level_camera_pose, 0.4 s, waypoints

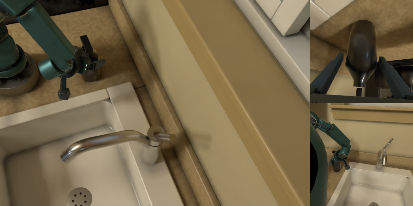R -128 712 550, 20 70 69, -96 1 27, 80. Camera 795, 9 86 49, 99 -11 0
R468678388520570569404501527080

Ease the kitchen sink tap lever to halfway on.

R469665374536578552407523530080
